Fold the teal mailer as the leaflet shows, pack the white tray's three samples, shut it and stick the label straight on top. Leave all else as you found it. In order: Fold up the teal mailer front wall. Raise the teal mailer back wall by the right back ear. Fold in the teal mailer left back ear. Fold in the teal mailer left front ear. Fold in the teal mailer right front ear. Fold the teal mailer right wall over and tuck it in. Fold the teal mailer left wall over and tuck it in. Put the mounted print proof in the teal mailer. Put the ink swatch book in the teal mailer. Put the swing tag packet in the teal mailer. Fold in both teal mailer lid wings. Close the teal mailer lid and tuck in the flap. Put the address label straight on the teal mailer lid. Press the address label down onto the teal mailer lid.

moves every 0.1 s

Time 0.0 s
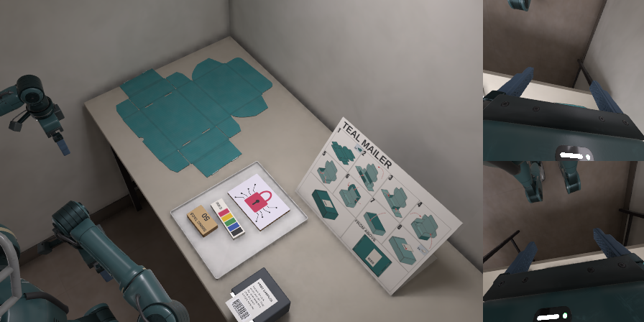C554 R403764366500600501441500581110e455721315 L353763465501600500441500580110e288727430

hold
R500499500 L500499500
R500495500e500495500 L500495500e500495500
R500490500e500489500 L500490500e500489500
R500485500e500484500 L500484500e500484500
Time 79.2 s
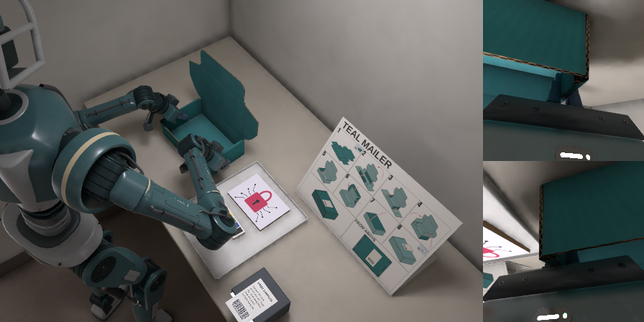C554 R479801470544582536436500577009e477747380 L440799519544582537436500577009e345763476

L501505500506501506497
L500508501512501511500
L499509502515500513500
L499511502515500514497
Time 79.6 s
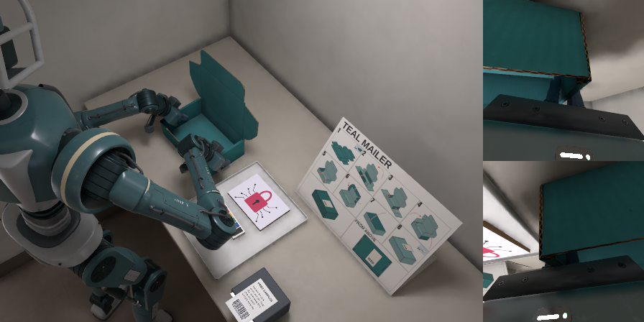C554 R479801470544582536437500577009e477747380 L439799520536581546437484576015e347762475

L499515501511499511497
L499520501506499507497
L500525500
L499529499501499504497
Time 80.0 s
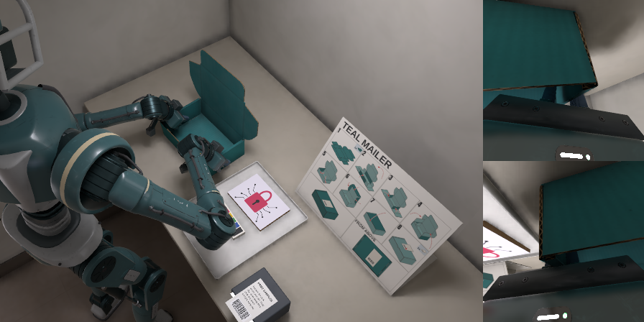C554 R479801470544582536437500577009e477747380 L439800521531578554439473574023e349761475

L499529499
L499522498500499504497
hold
L500520498
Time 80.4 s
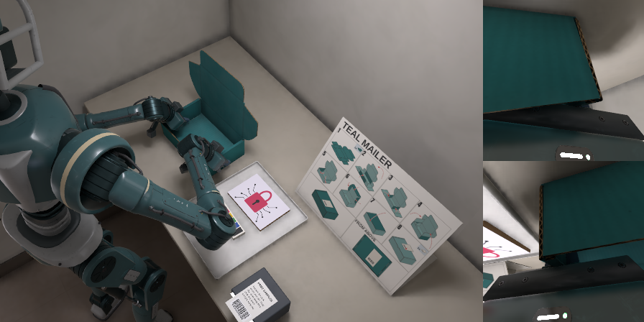C554 R479801470544582536437500577009e477747380 L439802521530579554439472574026e350761475

hold
hold
R500491499498500500525 L499507499498499500510
R498474497495501502500 L498494499495499498509
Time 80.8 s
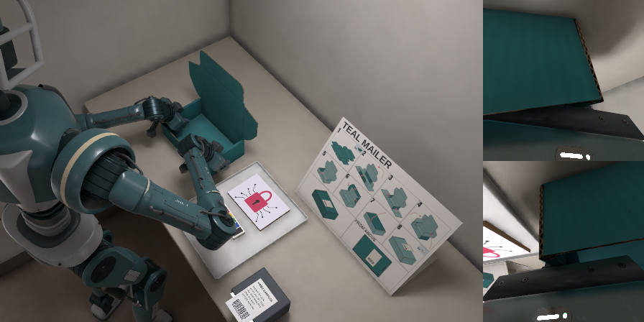C554 R479801470544582536437500577009e477747380 L439803521529579553440472575030e350762475

R495457494492501505500 L497476497490498495500
R489453487490499509500e514483507 L495462493485498494500
R489454481489495512500e517478500 L490456490483498498500
R493460478489490512500 L487456489483500504500
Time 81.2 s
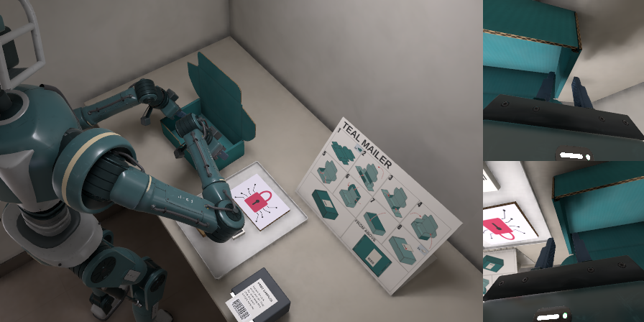C554 R476782465534591525435504576034e483740382 L436790518532587536436491577035e349761477

R500474480490483508500 L488460484486506509500
R507487484491477503500 L492466480490513512500
R511496488493474499500 L502479478496519511500
R512500490494473498500 L511491478501523509500
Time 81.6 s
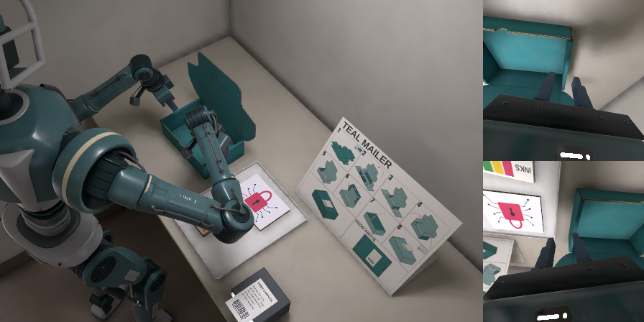C554 R478775458522595520415509553034e488732376 L434775510524595519450495587035e356756481

R512502490494473497500 L515499477504525508500
R513501490494473497500 L517500477504525506500
R513501489494474497500 L517501478504525506500
R512501490494474497500 L516501478504525506500
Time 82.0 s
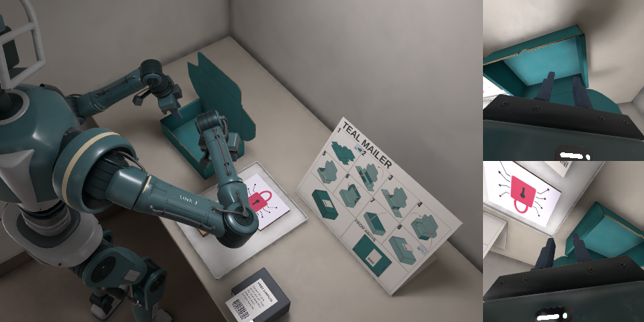C554 R483775454519596520402516515034e490725371 L440775501520597516485487598035e361752483

R512501490495473497500 L517501477504525505500
R512501490495473497500 L517502478504524505500
R512502490494473496500 L516501478504524506500
R512502490494474496500 L516501478505525506500
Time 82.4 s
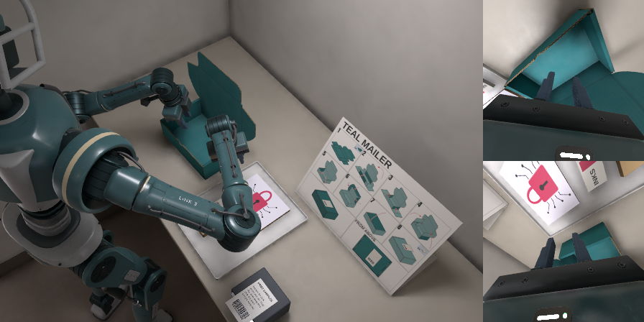C554 R488776449517597518405521475034e491720366 L447775492517597515522482596035e367748483

R513501490495474497500 L517501478504525505500
R513500490495473497500 L517501478504525505500
R513500490494473497500 L516501478504525506500e517484500
R511501491494475497500 L515501479504523505500e516480504
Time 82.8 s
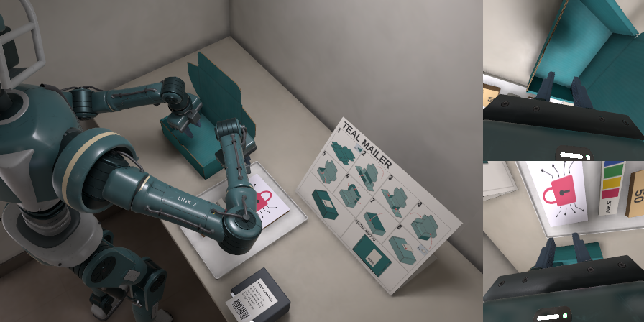C554 R493776445515598516423521440034e492715363 L455776482515598515557480580035e374742482

R506501494497484498500 L510501488502514503500e510486504
hold
R500500499 L500500500500501500500
hold
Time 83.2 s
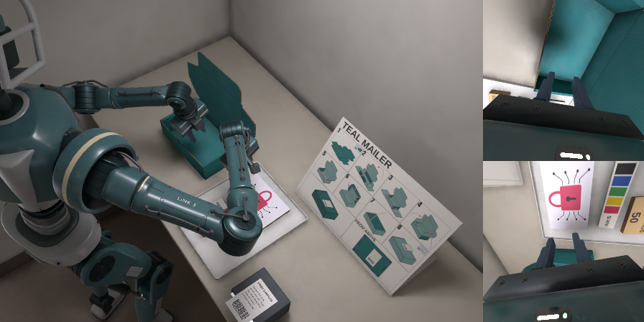C554 R495776444514598515433521429034e492714361 L457776479514598515567480571035e377738483

B500499499
L500501500 B500495494
B501488486
B501480476
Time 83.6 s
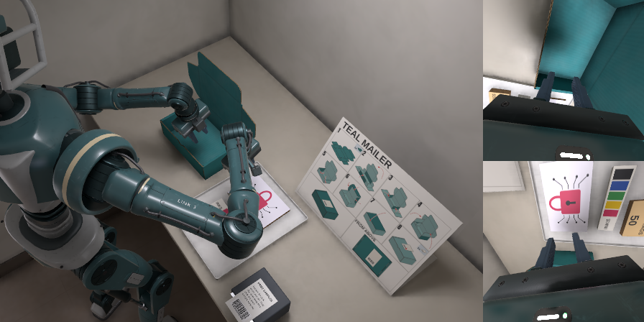C554 R497776440515598515432521430034e493714358 L460776477515598514569479570035e380738482

B502473469
B502469464
B502469464
B501472467
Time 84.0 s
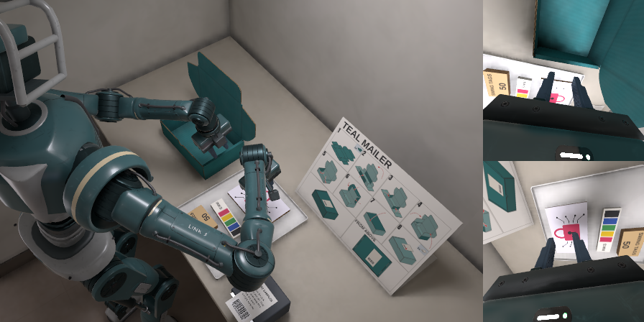C554 R509776423516598514426521436034e498714340 L475776463516598513574480564035e398738474

B501478473
R499500501 B501486482
B501494492
hold
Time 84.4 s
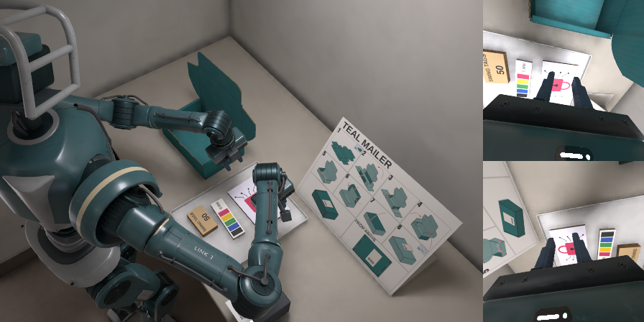C554 R517776409517598513422521442034e500714329 L486776450516598512579480558035e408738468

hold
hold
hold
hold
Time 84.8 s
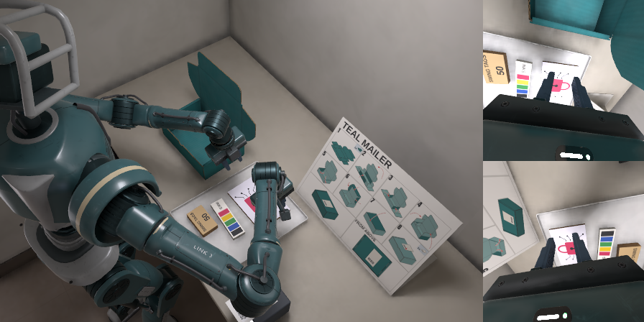C554 R517776409517598512422521441034e500714329 L486776451516598512578480558035e408738469

hold
R500515499500500500466 L500515501500500500466
R500531499 L500531502
R500540498 L499540502
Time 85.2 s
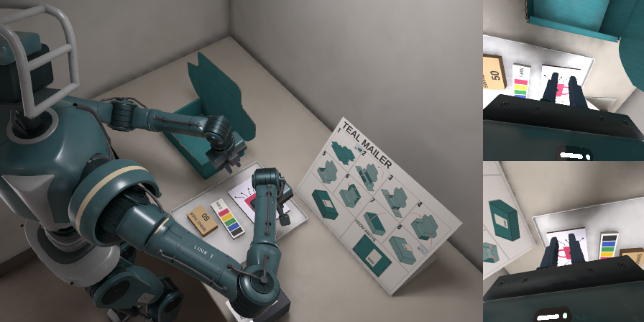C554 R517782409517598513422521441021e500716330 L486782451516598512578480559022e407740468

R501540499500500499500 L499540502500499500500
R501538499 L499538502
R500534499 L500534501
R500526499 L500527500
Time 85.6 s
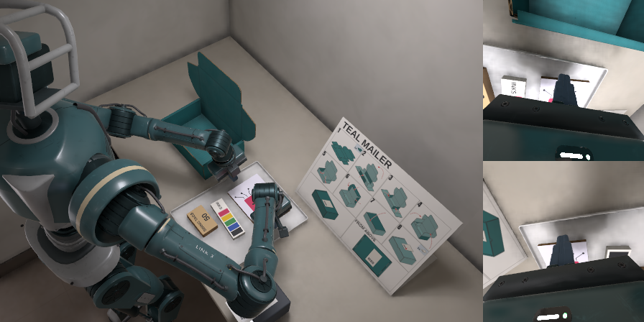C554 R517799409517598513422521441000e498722332 L486800452516598513578480559000e404744465

R500519500 L500519499
R498512501 L502512498
R497507504 L503508496
R496503506 L504504494
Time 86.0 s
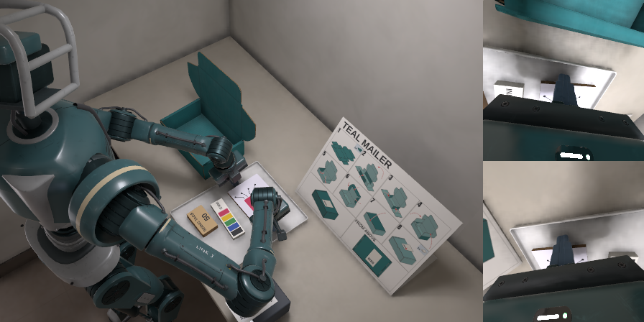C554 R516804410517598513422521441000e497726333 L486805451516598513578480559000e405745463

R496501507 L505501494
R497500505 L504500496
R498500503500499500500
hold
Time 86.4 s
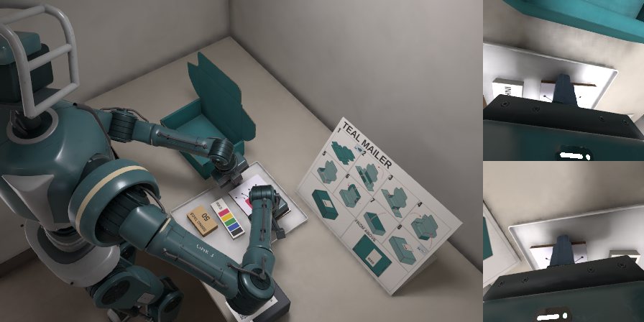C554 R516804411518598512422521441000e497727334 L487805450515598513578480559000e406744461

hold
R497486503 L502486497
R497473504 L502472496
R497464504 L502464496
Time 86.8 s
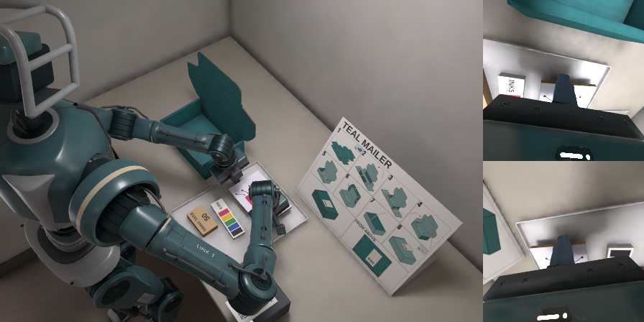C554 R516797411518598511422521441000e498725334 L487798451515598514578480559000e406743462

R496465504 L501464496
R494464506 L499464498
R489465509 L494465501
R479471515502497501500 L482471506498499500500
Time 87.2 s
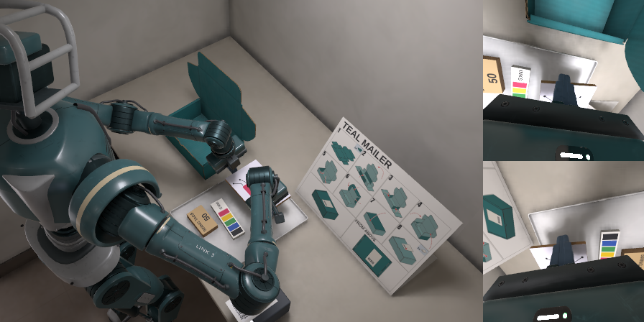C554 R514783412519598511422522441000e500720332 L485784452515598514578480560000e406741467

R471479521501496501500 L472478511498497499500
R465488526501495501500 L465487515499497499500
R461494528501495501500 L462494517499497499500
R460498528501495501500 L461498518499497500500
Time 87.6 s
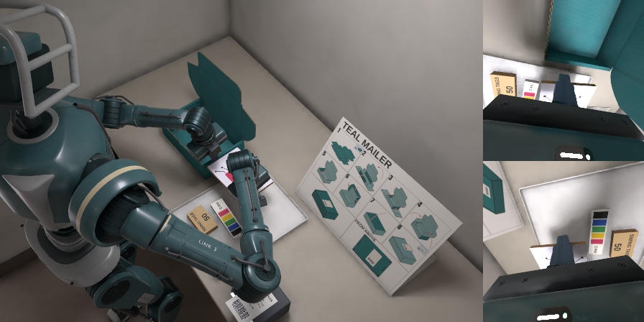C554 R500779421518598512426522437000e501724340 L469780459514598515574480564000e396747476

R460499528501495501500 L461499517498497500500
R460499528501495502500 L461498517498496499500
R460498528502495502500 L460498518499496499500
R459498528502495501500 L460498518499497499500e463505520
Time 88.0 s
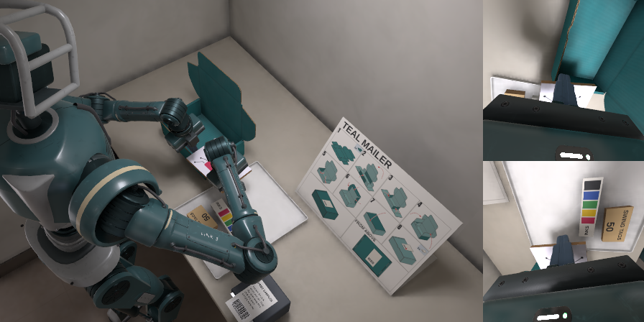C554 R485779432517598513429521433000e500732353 L452779468514598515570480568000e381751484

R460498528501495501500 L461499517499497499500e463496527
R461498528501495501500 L462499517499497500500e463488532
R464499525501496501500 L465499515498497500500e466487527
R476499516 L479498508
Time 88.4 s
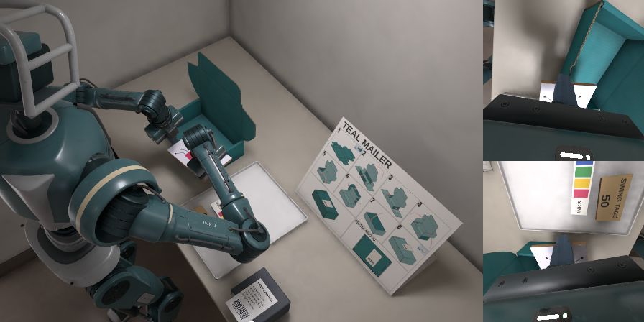C554 R471779441516598514432521429000e497739368 L437779476512598516567480571000e366748495

R488499508502498501500 L493499501
L501499497
hold
hold
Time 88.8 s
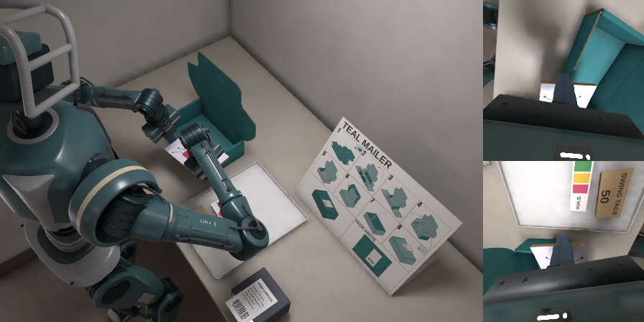C554 R471779442516598514433522429000e496740370 L436779476512598516567480572000e363748496

R495499517501502501500 L505499515499503499500
R495499532501504501500 L507499533499506499500
R493499542501506501500 L508499544499507498500
R493499543501506501500 L508500544499507498500
